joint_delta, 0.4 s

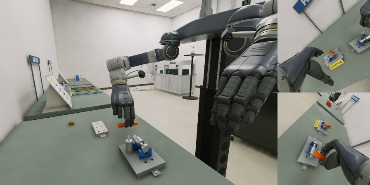R joints 21 77 -90 82 91 -53 -24, 484 55 966, 0 0 -100, 18 98 0, 14, tips 15 32 124, 23 60 125, 7 61 125, -10 43 56, -22 42 51. L joints -93 -54 128 124 62 -102 11, 374 359 1078, 0 0 -100, -100 0 0, 96, tips 15 12 123, 21 -106 124, 4 -106 125, -13 -107 122, -28 -104 102. Torso joints 626. Base. Camera 660 497 1178, -44 -87 -21, -89 46 -2

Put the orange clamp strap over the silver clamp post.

R423477537395573441316486t501510497i500496499m500496498r500500500l501499501 L500499501500501499501500 B500500500
